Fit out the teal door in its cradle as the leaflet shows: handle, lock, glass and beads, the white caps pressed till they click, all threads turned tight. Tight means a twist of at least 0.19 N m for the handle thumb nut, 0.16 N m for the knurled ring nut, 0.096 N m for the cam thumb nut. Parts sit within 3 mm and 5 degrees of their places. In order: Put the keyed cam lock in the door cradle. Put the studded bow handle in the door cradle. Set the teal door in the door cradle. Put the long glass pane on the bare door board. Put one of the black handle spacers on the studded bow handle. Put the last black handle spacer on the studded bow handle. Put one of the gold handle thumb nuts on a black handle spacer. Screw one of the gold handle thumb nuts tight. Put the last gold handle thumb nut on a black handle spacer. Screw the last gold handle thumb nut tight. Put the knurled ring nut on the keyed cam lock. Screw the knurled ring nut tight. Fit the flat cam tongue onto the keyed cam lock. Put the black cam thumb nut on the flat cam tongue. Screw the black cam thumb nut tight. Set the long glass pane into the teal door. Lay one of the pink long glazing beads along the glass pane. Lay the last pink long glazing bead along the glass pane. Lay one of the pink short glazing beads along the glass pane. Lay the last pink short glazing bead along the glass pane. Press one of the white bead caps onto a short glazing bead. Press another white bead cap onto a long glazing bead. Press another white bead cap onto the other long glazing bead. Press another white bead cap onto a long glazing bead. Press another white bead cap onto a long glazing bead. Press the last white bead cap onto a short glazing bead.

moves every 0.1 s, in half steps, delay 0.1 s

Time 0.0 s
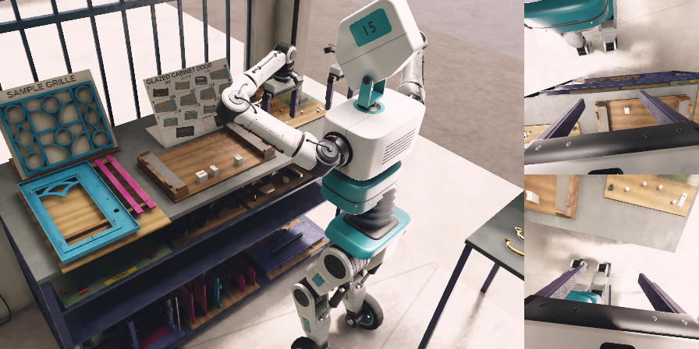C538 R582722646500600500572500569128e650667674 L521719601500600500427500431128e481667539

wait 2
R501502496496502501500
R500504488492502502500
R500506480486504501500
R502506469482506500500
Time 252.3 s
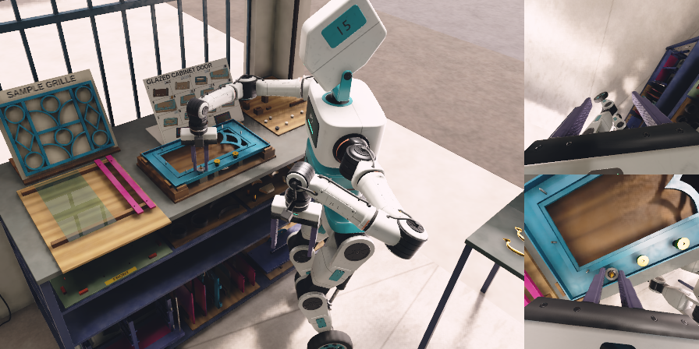C538 R448768590500600500600500503030e489711652 L528745469500600500403500526095e594702443

R500502500500550500500
R500502500500518500500
hold
hold
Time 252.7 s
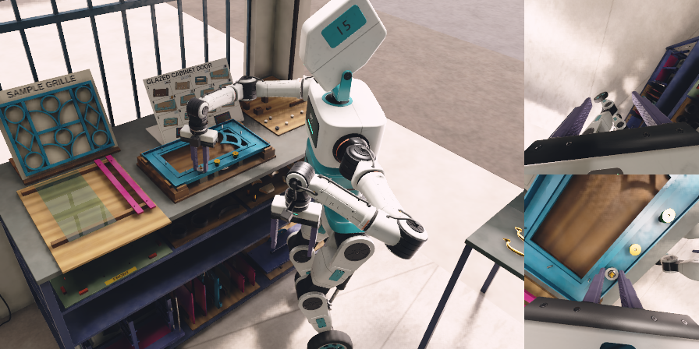C538 R448768590500600500596500472030e489712652 L528745469500600500403500526095e594702443

R500502500500498500510
R500502500500498500509
hold
hold
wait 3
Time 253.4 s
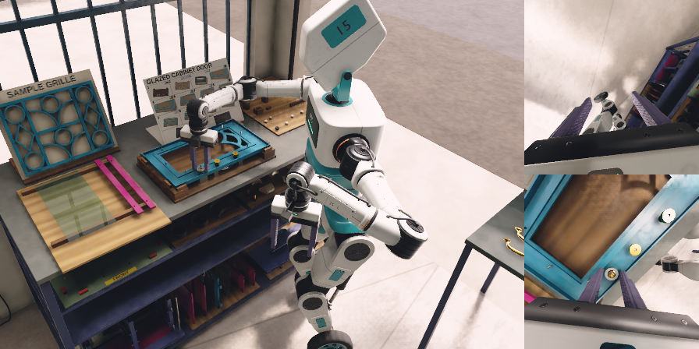C538 R448768590500600500596500472039e489712652 L528745469500600500403500526095e594702443

hold
R500500500500490500500
R500500500500450500500e498490500
R500500500500410500500
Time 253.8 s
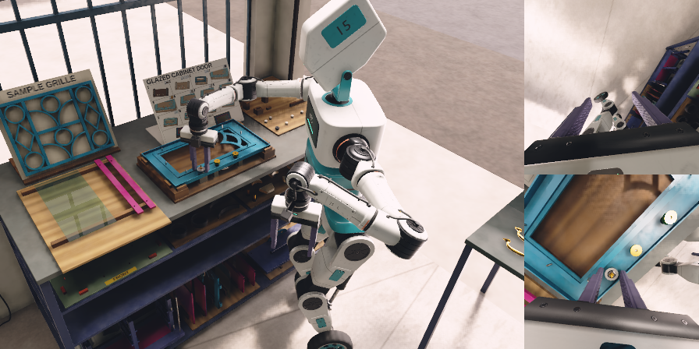C538 R448768590500600500598500480039e489712652 L528745469500600500403500526095e594702443

R500500500500392500500
R500500500500390498500
R498498500500390498500e500492502
R500500500500390500500
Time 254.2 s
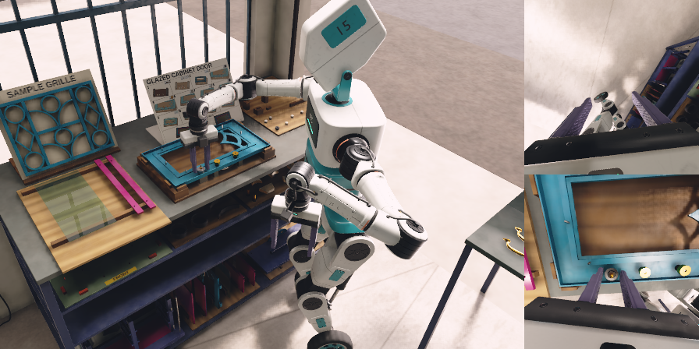C538 R448768591501600500583499556039e489711653 L528745469500600500403500526095e594702443

R500500500500390500500
R500500500500390498500e500492502
R500500500500390498500
R500500500500390500500
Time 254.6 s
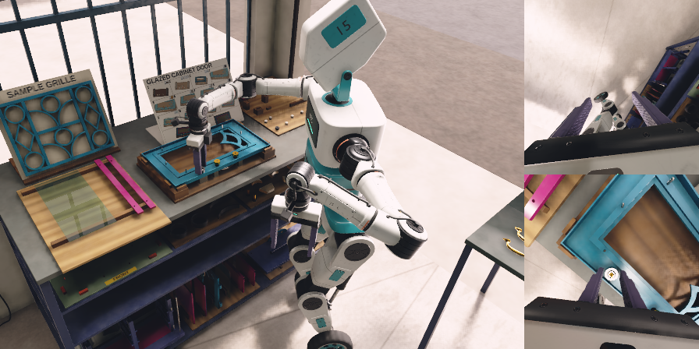C538 R448768591501600500514500599039e488709653 L528745469500600500403500526095e594702443

R500500500498390500500e498492500
R500500500498390500500
R500500500500390500500
R500500500500390500500
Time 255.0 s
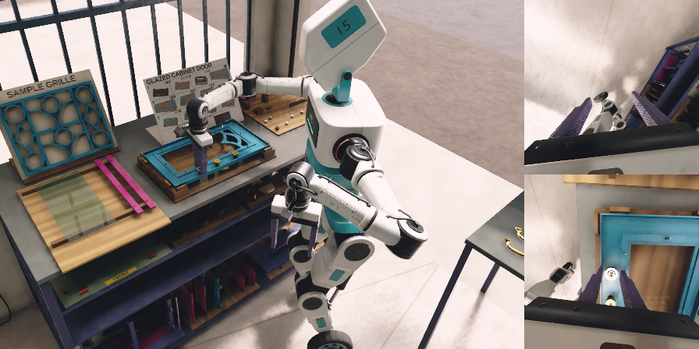C538 R448768591500600500436500577039e488708653 L528745469500600500403500526095e594702443

R500500500500390500500e500494502
R500500500500390500500
R500500500500390500500
R500500500500390500500e500494502
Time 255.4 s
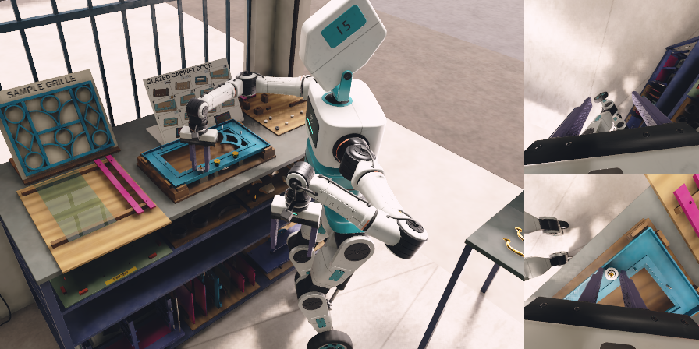C538 R448768591500600500400500505039e488707653 L528745469500600500403500526095e594702443

R500500500500390500500
R500500500500390500500
R500500500500390500500
R500500500500390500500e500494502
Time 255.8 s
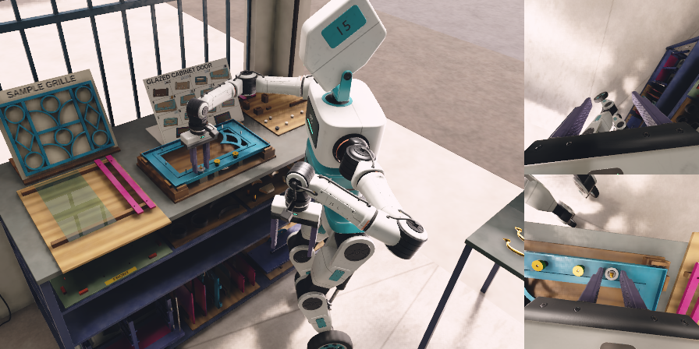C538 R448768591500600500429501429039e488707653 L528745469500600500403500526095e594702443

R500500500498390500500
R500500500498390500500
R500500500500390500500
R500500500500390500500e500494500
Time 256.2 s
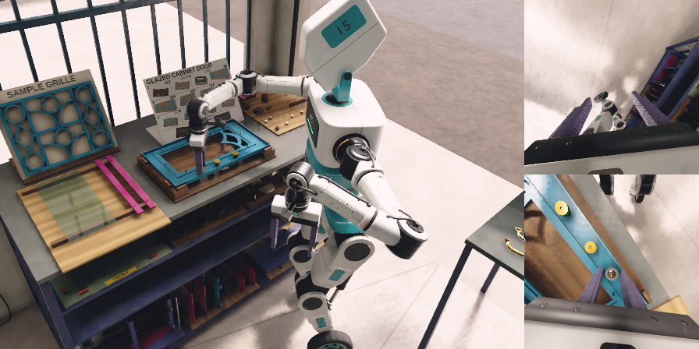C538 R448768591500600500505500400039e488706654 L528745469500600500403500526095e594702443

R500500500500390500500 Le500504502
R498500500500400500500
R500500500500440500500
hold
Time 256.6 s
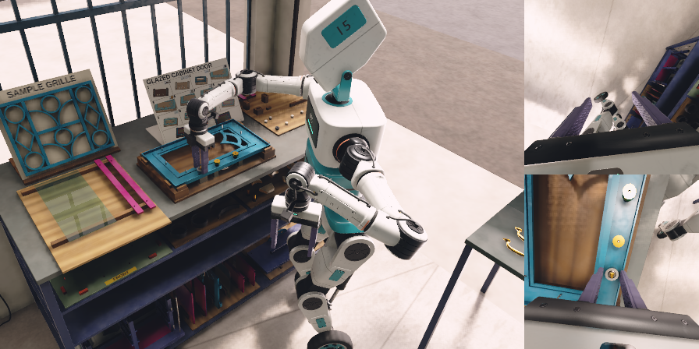C538 R448768591500600500572500430039e488705654 L528745469500600500403500526095e594703443

R500500500500498500500
hold
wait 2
R500502500500500500488
hold
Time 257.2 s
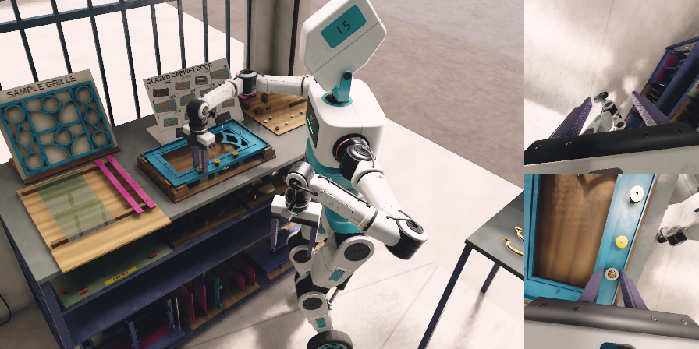C538 R448768591500600500574500433039e488705654 L528745469500600500403500526095e593703443

hold
hold
hold
R500500500
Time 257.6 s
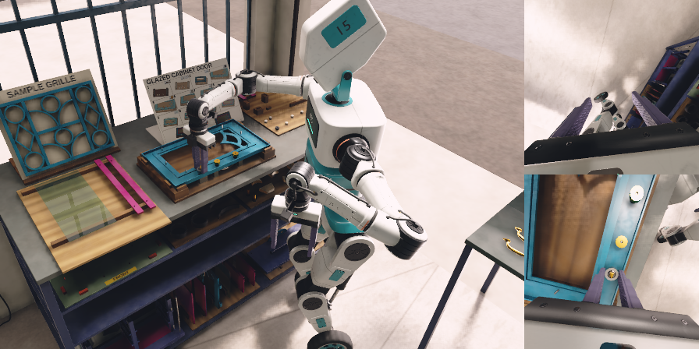C538 R448768590500600500574500433030e488706653 L528745469500600500403500526095e593703443

R500500500500508500496
R500500500500546500500e500492502
R500500500500588500500
R500500500500606500500
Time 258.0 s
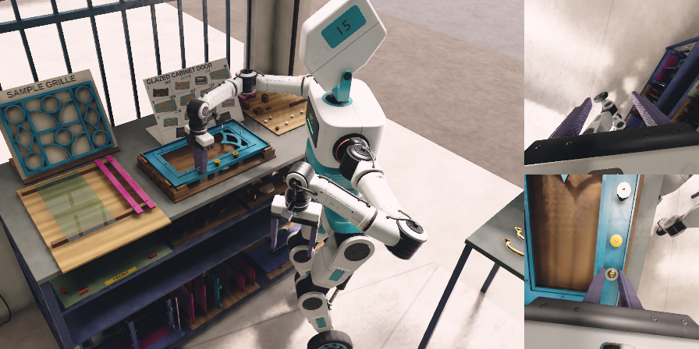C538 R448768590500600500556500417030e488705654 L528745469500600500403500526095e593703443

R500500500500610500500
R500500500500610500500
R500500500500610500500e500502500
R500500500500610500500
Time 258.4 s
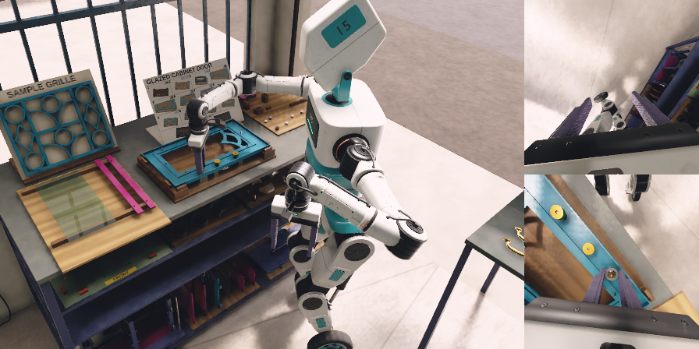C538 R448768590500600500477500403030e488706653 L528745469500600500403500526095e593703443

R500500500500610500500
R500500500500610500500e500498502
R500500500502610500500
R500500500502612500500
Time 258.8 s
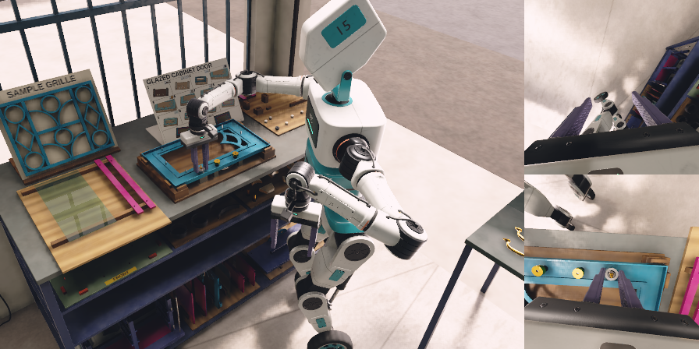C538 R448769590500600500413500451030e488706654 L528745469500600500403500526095e593703443

R500500500500612500500
R500498500500610502500
R500498500500610500500e500502500
R500500500500610500500
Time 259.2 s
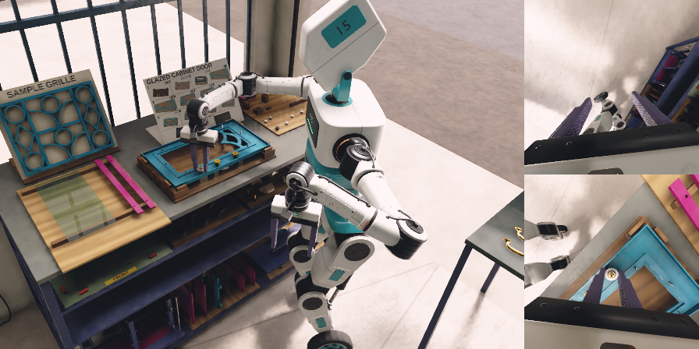C538 R448769590500600500405500532030e488708653 L528745469500600500403500526095e594703443

R500500500502610500500
R500498500502610500500e499500496
R500500500500610500500
R500500500500610502500
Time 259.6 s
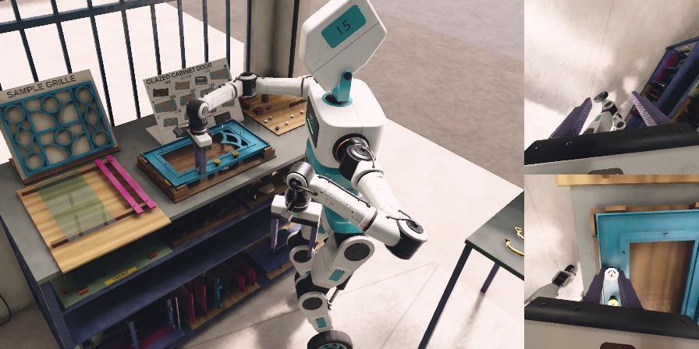C538 R448768590500600500460500592030e488708653 L528745469500600500403500526095e594703443

R500500500500612500500
R500500500500612500500e500500500
R500500500500610500500
R500500500500610500500
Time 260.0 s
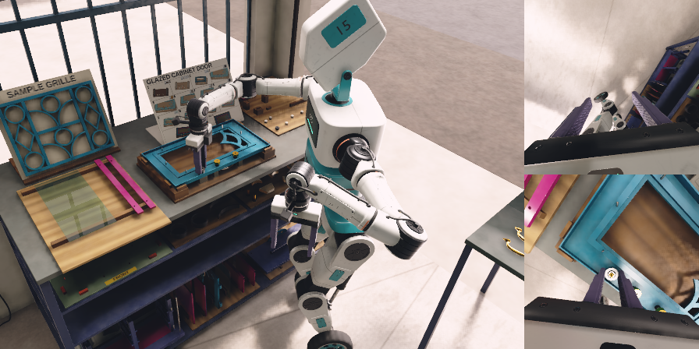C538 R448769590500600500541500591030e489709653 L528745469500600500403500526095e593703443

R500500500500610500500
R500498500500610500500e500504498
R500498500500610500500
R500498500500610500500
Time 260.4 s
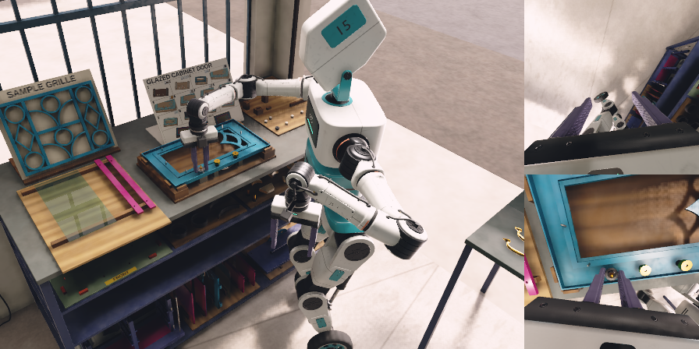C538 R448769590500600500595500531030e489711653 L528745469500600500403500526095e594703443

R500498500500604500500
R500500500500564500500e500498502
R500498500500522500500
hold
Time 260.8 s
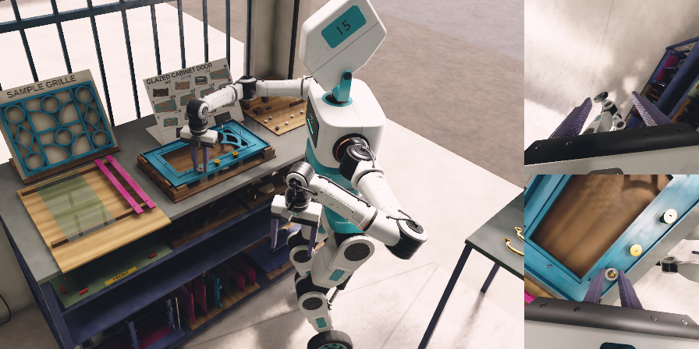C538 R448769590500600500596500472030e489712652 L528745469500600500403500526095e594703443

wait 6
R500498500500500500510
hold
hold
hold
hold
hold
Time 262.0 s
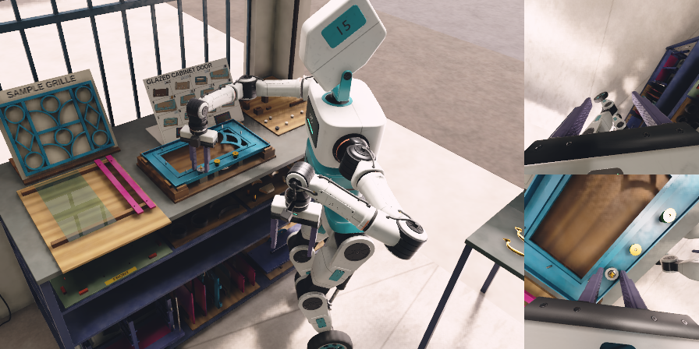C538 R448768590500600500596500472040e489711653 L528745469500600500403500526095e593703443

R500500500500476500500
R500500500500432500500
R500500500500400500500
R500500500500392500500
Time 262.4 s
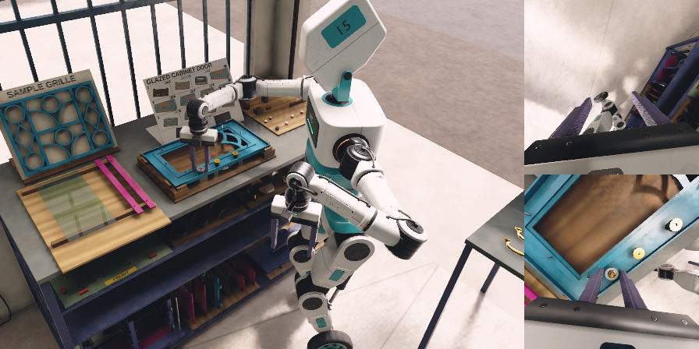C538 R448768590500600500600500495040e489711653 L528745469500600500403500526095e594703443

R500500500500390500500e498488500
R500500500500390500500
R500500500500390500500
R500500500500390500500
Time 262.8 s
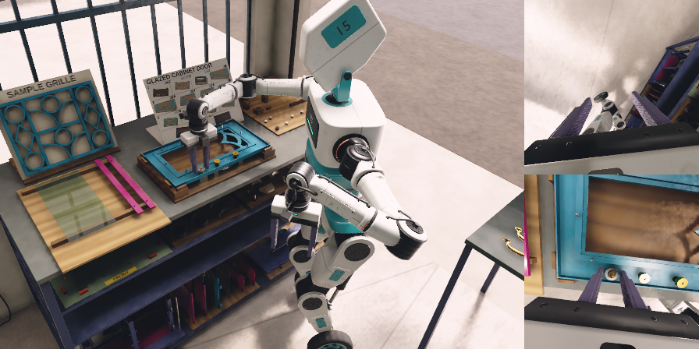C538 R448768590500600500571500570040e489710653 L528745469500600500403500526095e593703443

R500500500500390500500
R500500500500390498500e500490502
R500500500500390498500
R500500500500390500500
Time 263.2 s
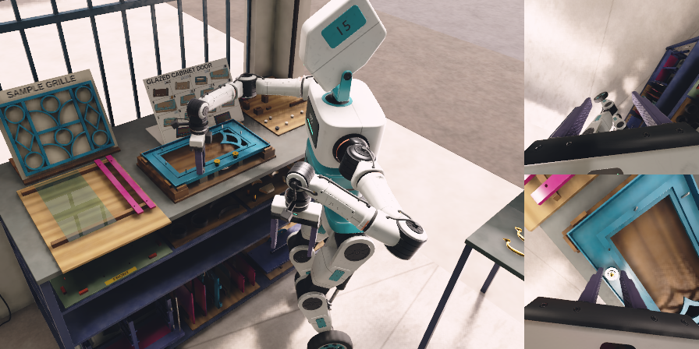C538 R448768590500600500496500600040e488709653 L528745469500600500403500526095e593703443

R502500500500390500500
R500500500500390500500
R500500500500390500500e501490504
R500500500500390500500
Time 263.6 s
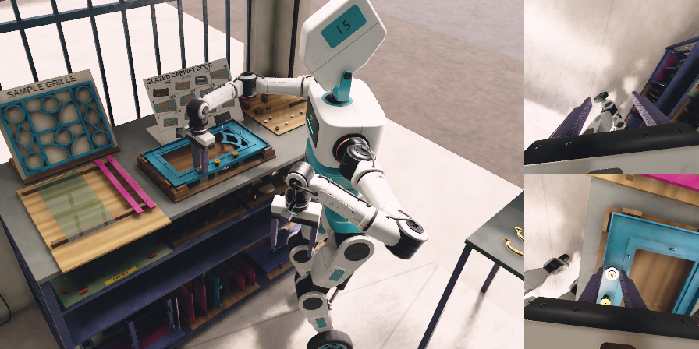C538 R448768590500600500423500564040e488708653 L528745469500600500403500526095e594703443

R500498500500390500500
R500500500500390500500
R500500500500390500500
R500500500500390500500e501490504
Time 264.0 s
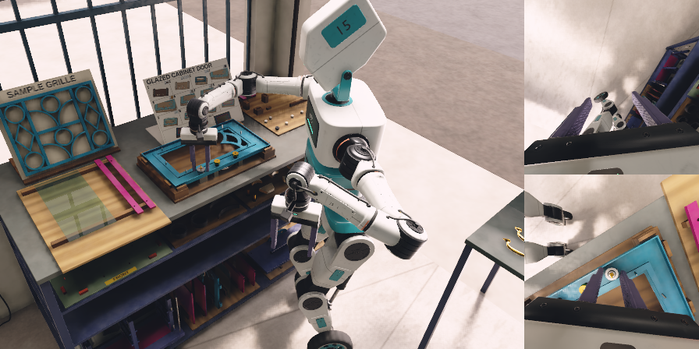C538 R448768590500600500401500487040e488707653 L528745469500600500403500526095e594703443

R500500500500390500500
R500500500500390500500
R500500500500390498500
R500500500500390498500
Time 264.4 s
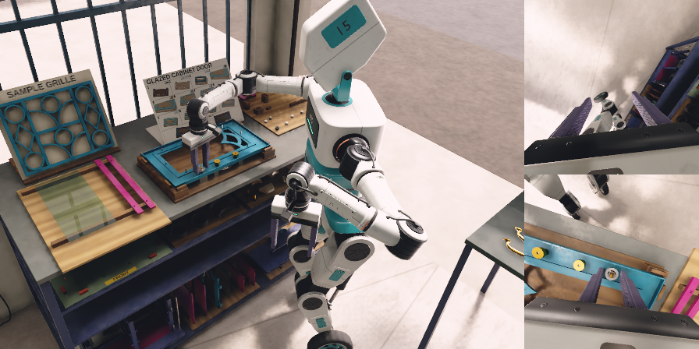C538 R448768590500600500443500418040e488706653 L528745469500600500403500526095e593703443

R500500500498390500500e501496504
R500500500498390500500
R500500500500390500500
R498502500500390500500
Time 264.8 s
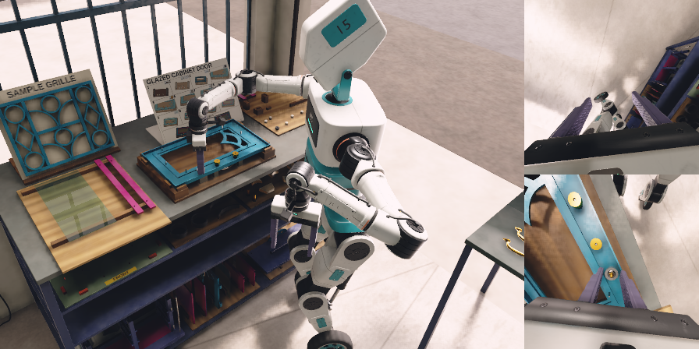C538 R448768590500600500523500403040e488705654 L528745469500600500403500526095e594702443

R498500500500416500500e500496502
R500500500500460500500
hold
hold
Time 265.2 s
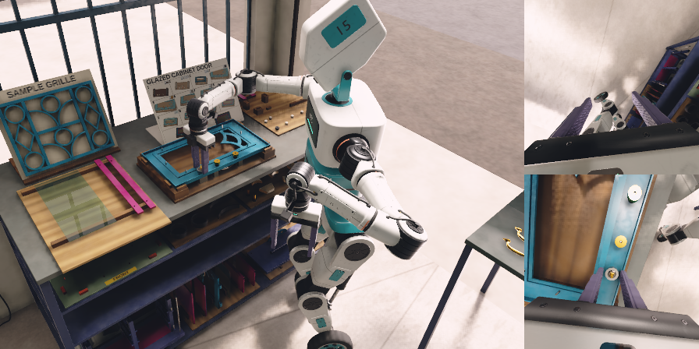C538 R448768591500600500573500432040e488705653 L528745469500600500403500526095e594703443

hold
R500500500
hold
hold
R500502500
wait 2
